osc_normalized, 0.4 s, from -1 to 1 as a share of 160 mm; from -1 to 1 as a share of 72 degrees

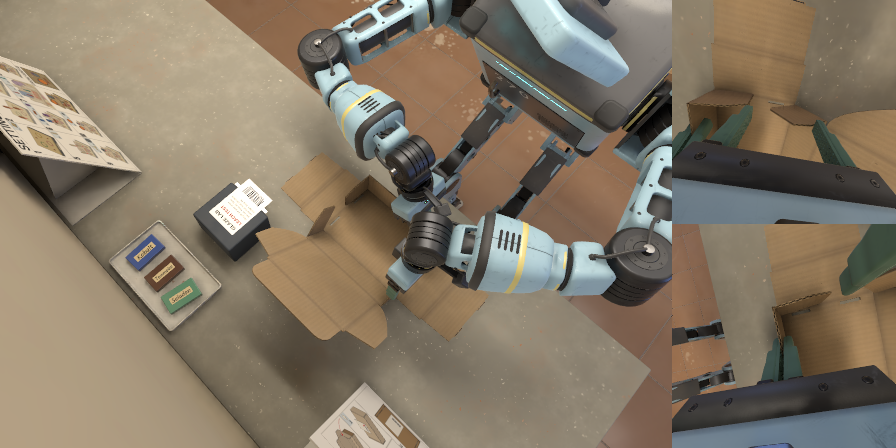R 454 17 52, -1 39 -92, 100 0 -1, 3. L 578 69 84, 2 0 -100, 100 -1 2, 84. Base. Camera 891 161 1039, -28 -27 -92, -70 71 1

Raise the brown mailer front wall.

[0.000, 0.000, 0.000, 0.000, 0.000, 0.000, 1.00, -0.240, 0.007, -0.020, 0.001, 0.005, 0.001, -0.27, 0.000, 0.000, 0.000]
